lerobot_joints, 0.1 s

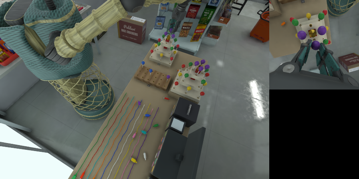R joints 126 3 43 68 -34 -76 11, 858 57 1083, -9 -1 -100, -47 88 4, 25. Torso joints 603. Base. Camera 456 -845 1704, 6 51 -86, 100 -9 2
{"j1.pos": 126.1, "j2.pos": 2.8, "j3.pos": 42.6, "j4.pos": 67.9, "j5.pos": -33.6, "j6.pos": -75.9, "j7.pos": 10.9, "grip.pos": 23, "t1.pos": 602.9, "forward.pos": 0.0, "left.pos": 0.0, "turn_left.pos": 0.0}

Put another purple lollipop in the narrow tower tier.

{"j1.pos": 125.8, "j2.pos": 2.7, "j3.pos": 42.4, "j4.pos": 68.0, "j5.pos": -33.7, "j6.pos": -75.5, "j7.pos": 10.9, "grip.pos": 20, "t1.pos": 602.8, "forward.pos": -0.1, "left.pos": 0.0, "turn_left.pos": 0.0}
